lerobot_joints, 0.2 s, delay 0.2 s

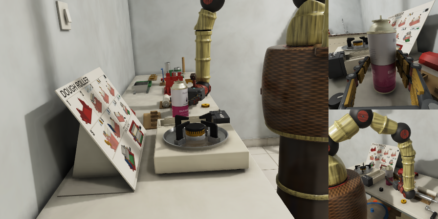R joints 7 57 47 72 83 91 4, 490 222 87, -1 100 0, 100 1 -1, 66. Torso joints 342. Base. Camera 58 1249 371, 43 -86 -27, -90 -43 -7
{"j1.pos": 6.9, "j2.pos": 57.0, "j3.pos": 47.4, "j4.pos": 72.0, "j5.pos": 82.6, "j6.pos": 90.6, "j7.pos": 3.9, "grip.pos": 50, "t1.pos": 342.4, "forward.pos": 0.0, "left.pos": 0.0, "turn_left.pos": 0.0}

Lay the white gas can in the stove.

{"j1.pos": 6.3, "j2.pos": 52.4, "j3.pos": 47.0, "j4.pos": 74.7, "j5.pos": 80.1, "j6.pos": 88.7, "j7.pos": 5.1, "grip.pos": 42, "t1.pos": 342.5, "forward.pos": 0.1, "left.pos": 0.0, "turn_left.pos": 0.0}
